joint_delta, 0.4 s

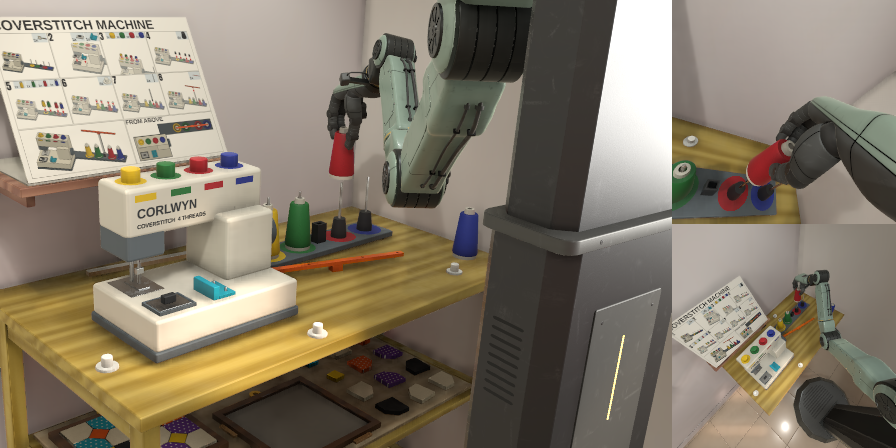R joints 32 43 85 14 -83 -15, 751 -330 257, 18 -4 -98, 96 -21 19, 37, tips 19 26 148, 31 81 150, 8 82 150, -14 51 67. Torso joints 594. Base. Camera -598 759 615, 74 -60 -31, -61 -79 6

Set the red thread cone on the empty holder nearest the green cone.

R501494484501513496486t501517496i499492498m500492498r500499500 B500500500
